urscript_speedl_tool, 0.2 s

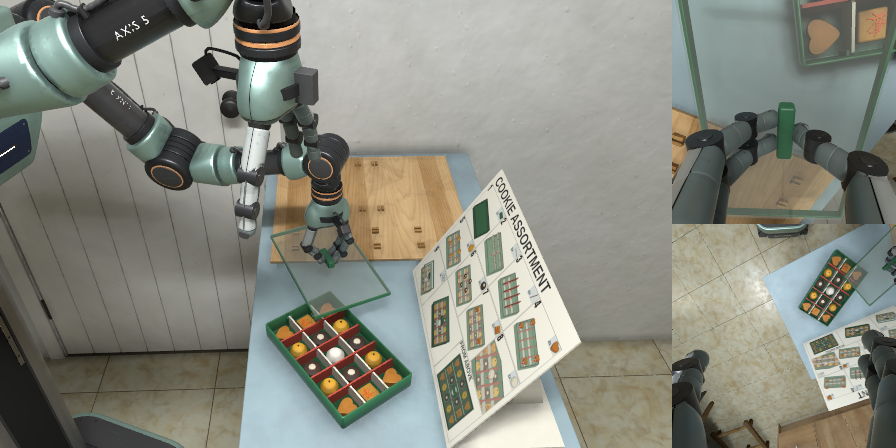R -63 362 522, 0 100 0, 35 0 94, 126, tips 0 -75 146, 12 74 147, -12 74 147. L -21 809 903, -1 100 0, -92 0 -40, 9, tips 0 14 145, 12 -11 146, -12 -11 146. Base. Camera 1741, 0 63 78, 100 0 0

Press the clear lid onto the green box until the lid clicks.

speedl(in_tool([0.000, 0.000, 0.000, 0.00, 0.00, 0.00]), a=5) # right
rq_move(0) # right
set_thumb([0.000, 0.000, 0.000]) # right
set_index([0.000, 0.000, 0.000]) # right
set_middle([0.000, 0.000, 0.000]) # right
speedl(in_tool([0.222, 0.078, -0.002, 0.01, 0.04, -0.25]), a=5) # left
rq_move(255) # left
set_thumb([0.000, 0.000, 0.000]) # left
set_index([0.000, 0.000, 0.000]) # left
set_middle([0.000, 0.000, 0.000]) # left
set_base([0.000, 0.000, 0.00])
